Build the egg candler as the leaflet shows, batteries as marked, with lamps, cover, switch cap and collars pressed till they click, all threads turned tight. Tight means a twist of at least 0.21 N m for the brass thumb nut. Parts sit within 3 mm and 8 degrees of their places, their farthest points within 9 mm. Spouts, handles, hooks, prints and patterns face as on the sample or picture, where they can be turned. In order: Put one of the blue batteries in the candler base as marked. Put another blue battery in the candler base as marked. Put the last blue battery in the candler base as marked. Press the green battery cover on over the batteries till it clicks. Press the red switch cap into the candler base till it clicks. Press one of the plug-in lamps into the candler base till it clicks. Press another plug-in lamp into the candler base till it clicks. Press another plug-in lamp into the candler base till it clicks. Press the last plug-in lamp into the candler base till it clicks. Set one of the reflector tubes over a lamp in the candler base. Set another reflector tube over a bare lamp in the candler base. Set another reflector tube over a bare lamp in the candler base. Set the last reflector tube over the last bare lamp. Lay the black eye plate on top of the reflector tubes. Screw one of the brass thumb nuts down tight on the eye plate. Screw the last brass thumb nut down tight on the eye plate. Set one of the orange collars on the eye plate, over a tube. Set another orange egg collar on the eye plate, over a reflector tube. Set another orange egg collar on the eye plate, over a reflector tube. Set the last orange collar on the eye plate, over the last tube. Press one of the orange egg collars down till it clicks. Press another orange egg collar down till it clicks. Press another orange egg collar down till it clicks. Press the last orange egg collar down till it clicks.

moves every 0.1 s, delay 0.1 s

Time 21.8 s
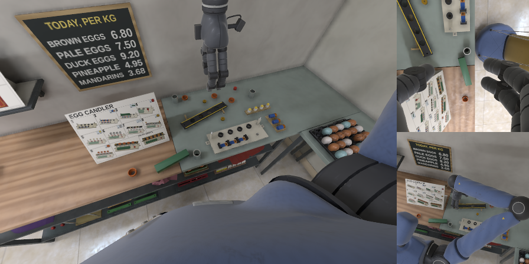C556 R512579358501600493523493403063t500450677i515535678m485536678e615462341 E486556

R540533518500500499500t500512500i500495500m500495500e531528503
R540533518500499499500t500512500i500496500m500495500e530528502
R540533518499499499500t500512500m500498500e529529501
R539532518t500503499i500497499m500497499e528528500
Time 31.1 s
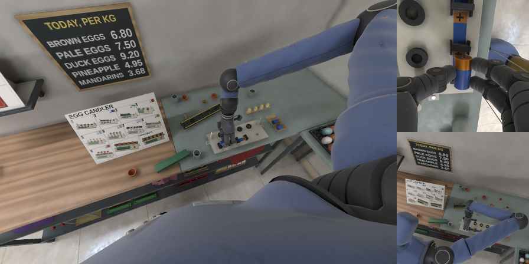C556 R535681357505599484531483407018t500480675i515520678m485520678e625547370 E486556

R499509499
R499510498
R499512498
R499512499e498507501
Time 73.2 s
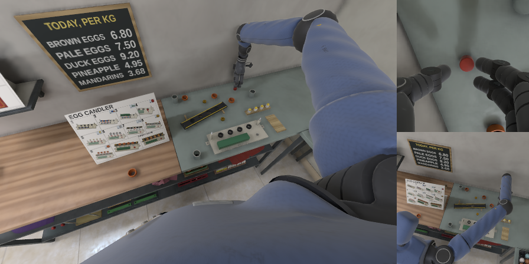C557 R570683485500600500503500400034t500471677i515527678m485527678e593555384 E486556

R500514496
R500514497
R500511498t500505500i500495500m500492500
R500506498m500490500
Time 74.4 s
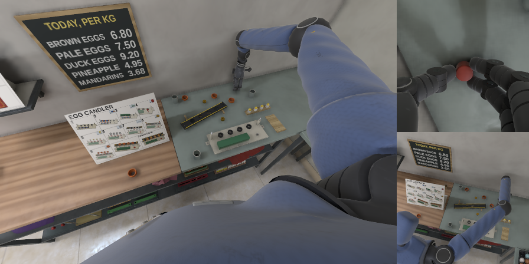C557 R570690484500600500503500400015t500480676i515518678m485517678e592560384 E486556

Rt500512496i500491497m500490497
R499497498
hold
R499497498
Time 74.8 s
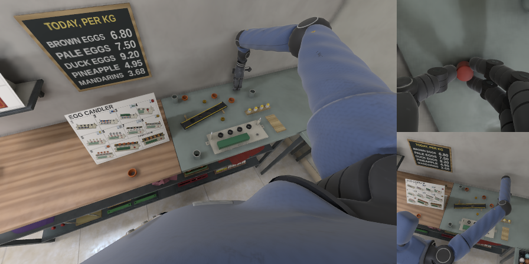C557 R570690484500600500503500400014t500481676i515518677m485517678e592560384 E486556

hold
hold
R499492493
R499486485500499500500
R499482470500498500500
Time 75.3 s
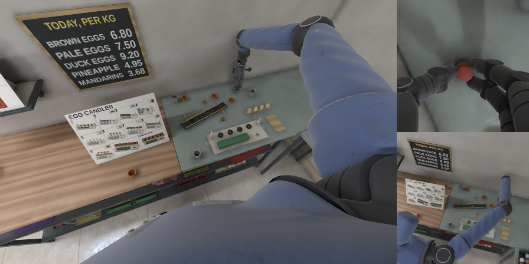C557 R570688483500600500503500400014t500481676i515518677m485517678e593559383 E486556

R499483456500497500500
R498483448500496500500e546482483
R496484444499496500500
R496485444499496500500
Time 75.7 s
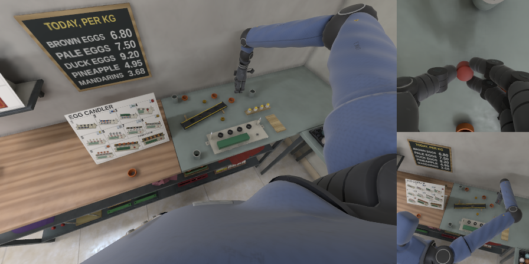C557 R569681462501600501508501400014t500481676i515518677m485517678e617548374 E486556

R497486445499496501500
R500487444498495501500e536490478
R502486444498495500500
R504486443498496500500
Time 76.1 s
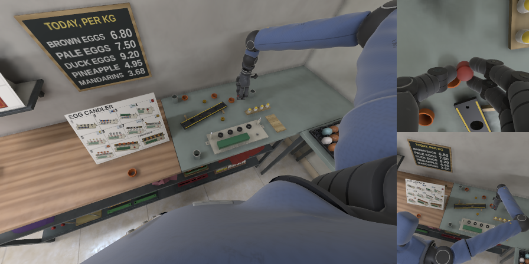C557 R569676440500600501515501401014t500481676i515518677m485517678e633543364 E486556

R506486444499496500500
R509486445499496501500e532496473
R512486445499495500500
R515486446498496500500
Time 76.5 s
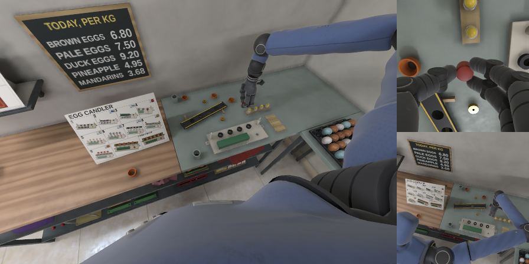C556 R573670417500600502521501402014t500481676i515518677m485517678e649540352 E486556

R517487447498496500500
R518488447499496500500e534501463
R520490447499496500500e532502462
R520496448499496500500e531506461
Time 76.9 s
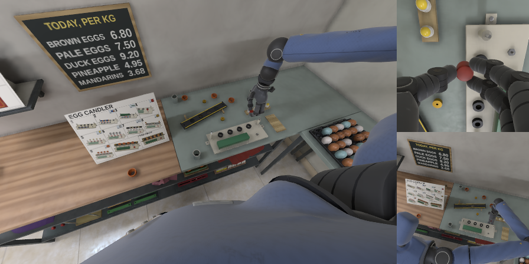C556 R579666398500600502526502403014t500481676i515518677m485517678e659540340 E486556

R520505450499495500500
R516520458499496500500
R512530468499498500500
R507531481499499500500
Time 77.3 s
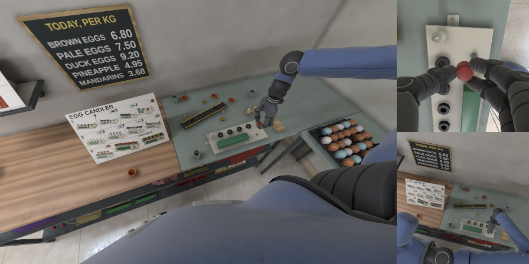C556 R588673378500600501531501405014t500481676i515518677m485517678e671546324 E486556

R502524492
R500513497
hold
hold
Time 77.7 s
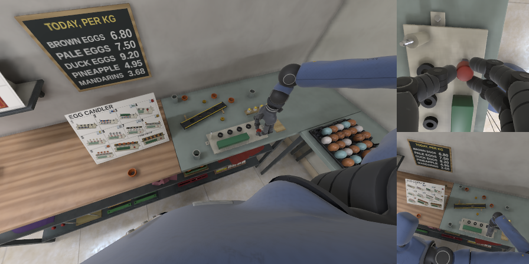C556 R589681376500600500532500405014t500481676i515518677m485517678e671548324 E486556

hold
hold
hold
R499499500
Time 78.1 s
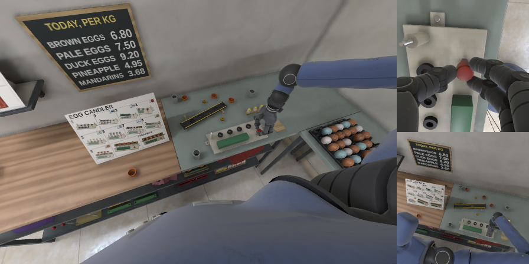C556 R589680376500600500532500405014t500481676i515518677m485517678e671548324 E486556

R499499501
R499499500
hold
hold
hold
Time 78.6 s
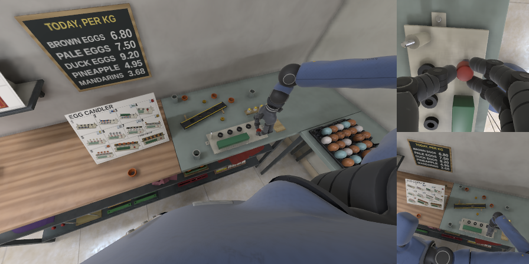C556 R589681377500600500532500405014t500481676i515518677m485517678e671548324 E486556

R499502497501500499500t500515494i500489497m500487495
R499506496503500498500t500516493i500488496m500486494
R499508497
R499507498501500499500t500519491i500485494m500483493e501508499
R499506499t500529485i500477490m500476489
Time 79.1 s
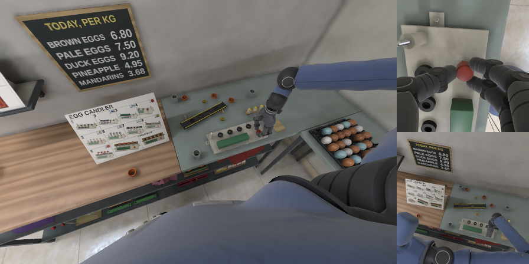C556 R589684376502600503532502405014t500481676i515518678m485516678e671550325 E486556

R500507498t500531484i500475489m500474488
R500509499
R500510499
R499510498
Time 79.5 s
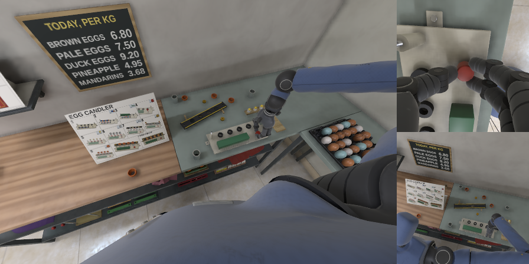C556 R589687376502600503532502405012t500482675i515517677m485516677e670552326 E486556

R500513498
R500512498
hold
hold
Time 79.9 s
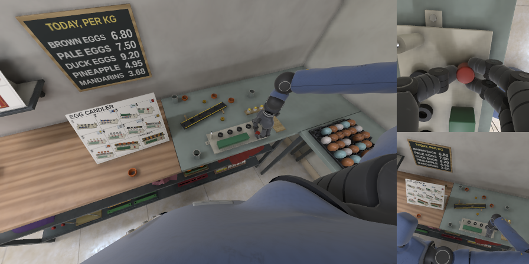C556 R589688377502600503532502405011t500482675i515516677m485515676e670552327 E486556

R500501498
R500495498
R499494498
hold
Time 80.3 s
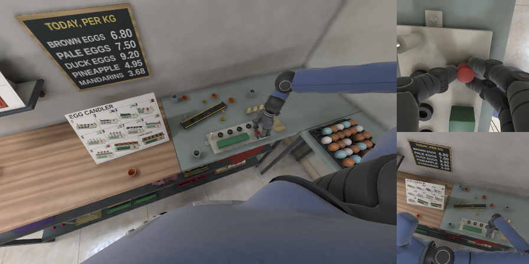C556 R589688376502600502532502405011t500482675i515517677m485515677e670552326 E486556

hold
R499497498t500516493i500487495m500488495
R499498498t500501500i500500501m500499500
Rt500499500i500502500m500502500
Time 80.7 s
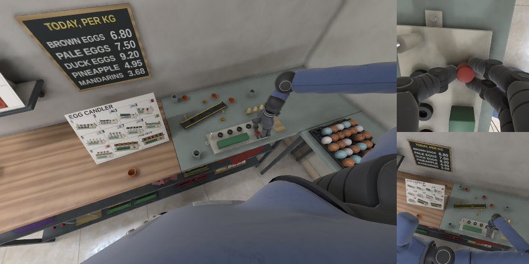C556 R589688376502600503532502405013t500481676i515517678m485515677e670552326 E486556

Rt500498500i500503500m500503500
Rt500498499i500503499m500504500
R500496499t500495499i500506499m500508500
R500486499t500493500i500507500m500510501
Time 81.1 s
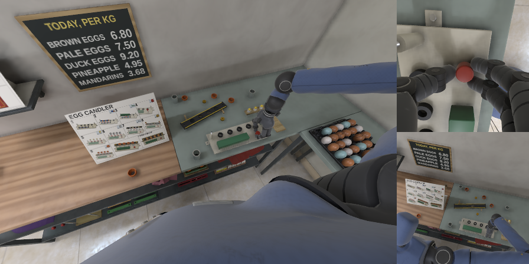C556 R589687376502600503532502405021t500477675i515521677m485520677e670552325 E486556

R500474501i500505501m500507501
R503461507t500497501
R507453515
R514457528499500500500t500505499i500496499m500496499e503487494
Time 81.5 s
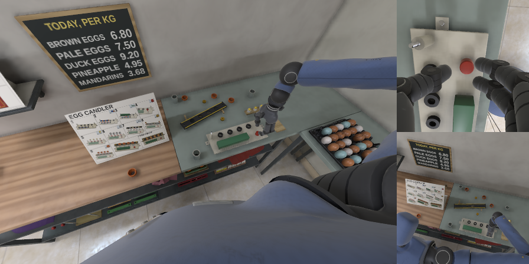C556 R590675378502600503532503405032t500472676i515526678m485526678e672550322 E486556

R519468539t500501500i500499500m500499500e500488501
R523482548499500500500t500506499i500494499m500495499e495493508
R525494551t500498501i500501501m500501501e491496514
R525504550e489498517
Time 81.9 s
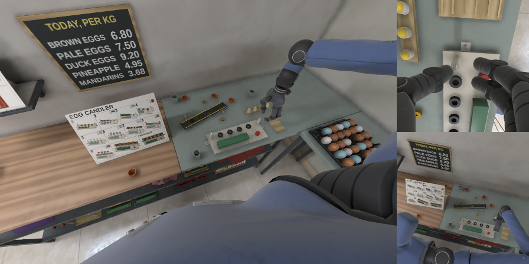C556 R600664398501600501532501405025t500476676i515523678m485523677e671545324 E486556

R525509550500500500500t500497501e486499521
R525512550i500502500
R525512549m500501500
R525515548501500500500
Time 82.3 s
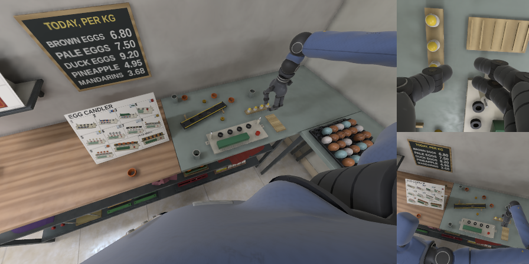C556 R611669419500600500532500405030t500473677i515526678m485525678e665544333 E486556

R523515545
R518515535
R511512523
R505507510501500499500
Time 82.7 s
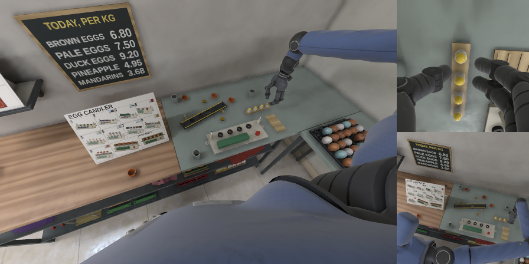C557 R619676434499600500532500405030t500473677i515526678m485526678e658547341 E486556

hold
hold
hold
R499508498e497502505
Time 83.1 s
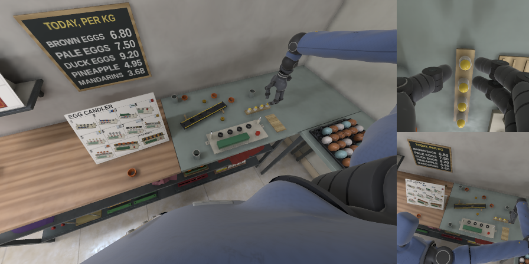C556 R619676436500600500532500405030t500473677i515526678m485526678e658547342 E486556

R499517498
R499520498
R500517498t500504500i500495500m500495500
R500510498t500505500i500494500
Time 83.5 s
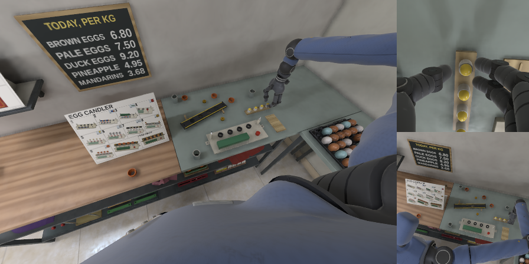C557 R619684435500600500532500405029t500474677i515525678m485525678e656549344 E486556

R499504498t500505500m500494500
R499500499t500505500i500494500m500494500
Rt500505500i500495500m500494500
Rt500501499i500498499m500498499
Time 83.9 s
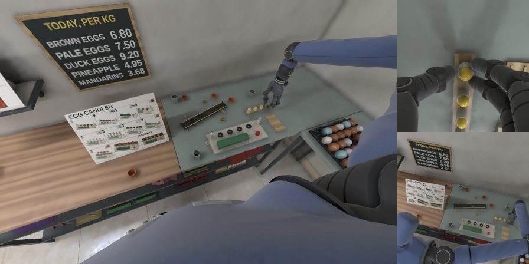C556 R619686435500600500532500405016t500480677i515518678m485518678e656550344 E486556

Rt500506498i500495498m500495498
Rt500511495i500491496m500491496
Rt500515494i500488496m500489496
hold
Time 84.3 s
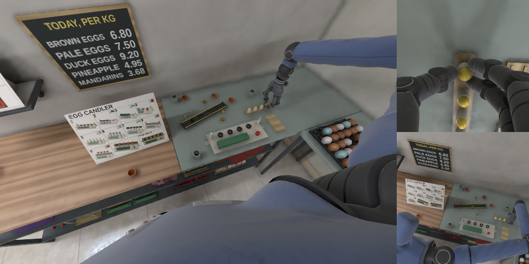C556 R619686435500600500532500405011t500483675i515516677m485516677e656550344 E486556

hold
R499498498
hold
hold
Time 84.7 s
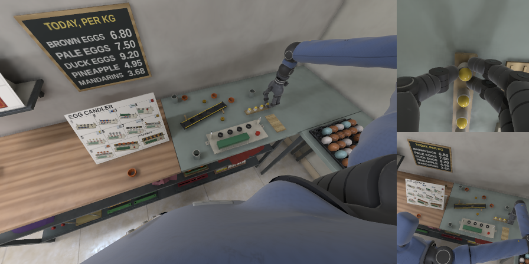C556 R619686435500600501532501405010t500483675i515516677m485516677e656550344 E486556

hold
R499486498
R497474496
R487465490
R476463483
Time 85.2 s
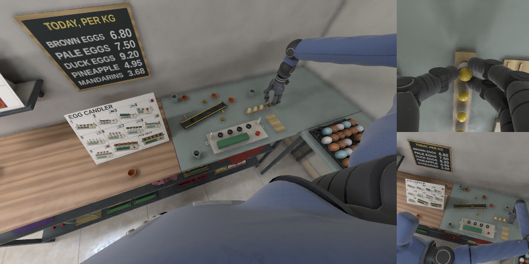C557 R618680434500600501532501405010t500483675i515516678m485516677e658547341 E486556

R464470476e503491496
R458480471e502493498
R453490467e497497503
R452496467e496500505
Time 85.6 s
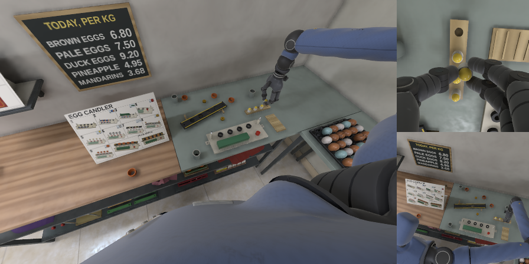C556 R603669424500600501532501405010t500483675i515516678m485516677e660544339 E486556

R452501466e494503507
R453502466e492503509
R453503466e492503510
R453503466e490503512
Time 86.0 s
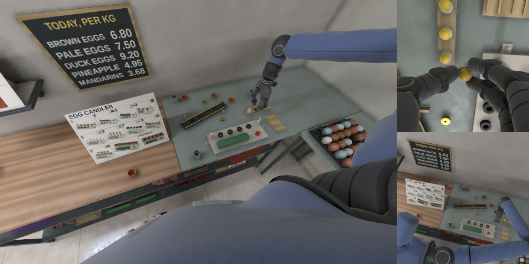C556 R586670412501600501532501405010t500483675i515516678m485516677e658544342 E486556

R453504467e487502515
R453504467
R452504467
R453503467
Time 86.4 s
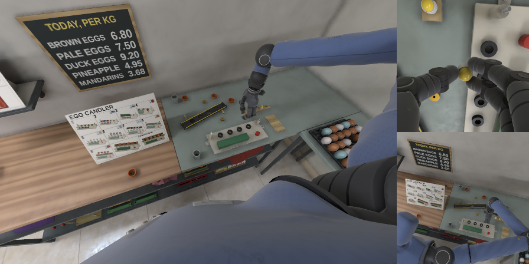C556 R564673397501600501532501405010t500483675i515516677m485516677e650546351 E486556

R454504467e477504521
R453505467e474503523
R454506467e472507523
R457507469e471509522
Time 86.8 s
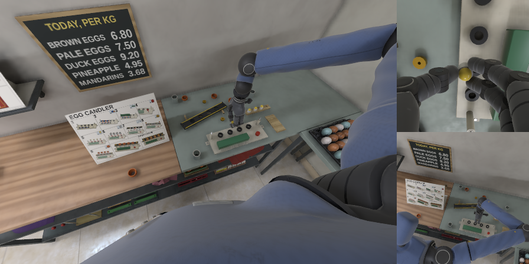C556 R544675383500600501532501405010t500483675i515516677m485516677e638548361 E486556

R467508476
R477507484
R489505492
hold
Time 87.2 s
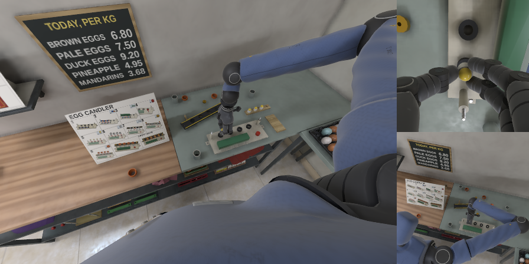C556 R532679375500600500532500405010t500483675i515516677m485516677e630551367 E486556

R500499498
hold
hold
hold
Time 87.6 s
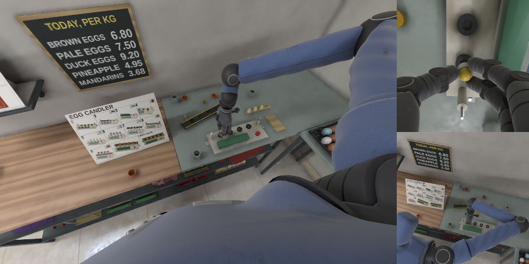C556 R531679374500600500532500405010t500483675i515516677m485516677e630551367 E486556

R499503499499500500500t500519492i500484493m500484494
R499508500t500522490i500481492m500482493
R500508500t500523489i500480491m500481492
R500506499
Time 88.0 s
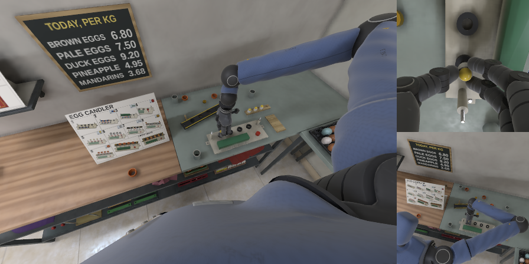C556 R531682375500600499532499405009t500484675i515516677m485515677e629553367 E486556

R499505498
R499506498
R499508499
R499509499
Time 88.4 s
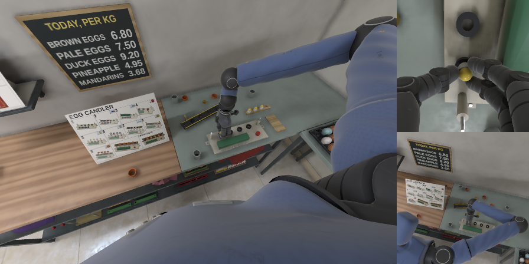C556 R531685375500600499532499405009t500484675i515515677m485515677e629554368 E486556

R499510499
R499514499
hold
hold
